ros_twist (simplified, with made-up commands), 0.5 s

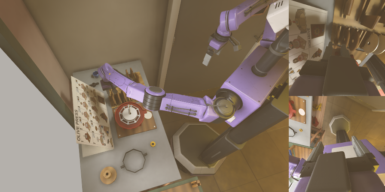R 260 40 432, 0 0 -100, 0 -100 0, 94. L 630 434 123, 0 0 -100, -45 -89 0, 29. Base. Camera 69 732 1085, 35 -38 -86, -71 -70 2

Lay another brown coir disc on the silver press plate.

right_twist: {linear: {x: 0.000, y: 0.000, z: 0.000}, angular: {x: 0.00, y: 0.00, z: 0.00}}
right_gripper: {position: 0.094}
left_twist: {linear: {x: 0.001, y: 0.000, z: -0.058}, angular: {x: 0.00, y: 0.00, z: 0.00}}
left_gripper: {position: 0.029}
cmd_vel: {linear: {x: 0.000, y: 0.000}, angular: {z: 0.000}}
